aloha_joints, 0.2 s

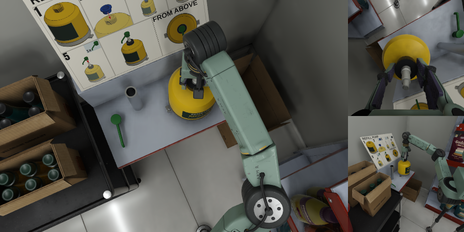R joints 76 113 -79 69 -72 107 -147, 676 -362 209, 0 0 -100, 58 82 0, 50. Torso joints 574. Base. Camera 488 -169 1005, 17 -11 -98, -53 -85 0
[1.334, 1.966, -1.387, 1.202, -1.256, 1.871, -2.574, 0.42, 0.574, 0.000, 0.000, 0.000]

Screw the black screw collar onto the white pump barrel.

[1.337, 1.972, -1.402, 1.209, -1.245, 1.859, -2.409, 0.33, 0.574, 0.000, 0.000, 0.000]
